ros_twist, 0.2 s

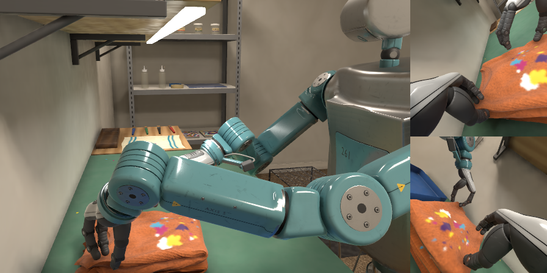R 594 -18 94, 40 11 -91, 87 25 42, 60, tips 15 10 124, 21 84 125, 4 84 125. L 712 138 81, 6 -9 -99, -59 80 -11, 24, tips 15 -27 124, 21 -66 126, 4 -66 125. Base. Camera 643 661 414, -18 -95 -24, -98 18 0

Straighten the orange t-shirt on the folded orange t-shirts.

right_twist: {linear: {x: -0.001, y: 0.001, z: -0.021}, angular: {x: 0.00, y: 0.00, z: 0.00}}
right_gripper: {position: 0.060}
right_thumb: {thumb_x: 0.000, thumb_y: 0.000, thumb_z: 0.000}
right_index: {index_x: 0.000, index_y: 0.000, index_z: 0.000}
right_middle: {middle_x: 0.000, middle_y: 0.000, middle_z: 0.000}
left_twist: {linear: {x: 0.001, y: 0.003, z: -0.018}, angular: {x: -0.04, y: -0.03, z: 0.00}}
left_gripper: {position: 0.024}
left_thumb: {thumb_x: 0.000, thumb_y: 0.000, thumb_z: 0.000}
left_index: {index_x: 0.000, index_y: 0.000, index_z: 0.000}
left_middle: {middle_x: 0.000, middle_y: 0.000, middle_z: 0.000}
cmd_vel: {linear: {x: 0.000, y: 0.000}, angular: {z: 0.00}}
